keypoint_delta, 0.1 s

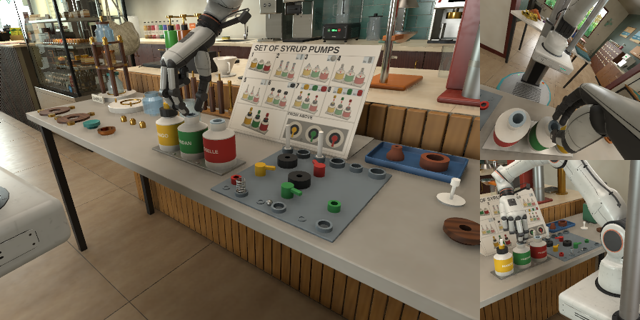R -136 201 796, 0 100 -1, -86 0 -50, 19, tips 21 47 177, 34 88 178, 9 86 177, -15 60 85, -31 57 77. Base. Camera 338, -2 41 91, 100 4 0

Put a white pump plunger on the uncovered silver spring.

R502494500t500500500i500499500m500500500r500499506l501500505
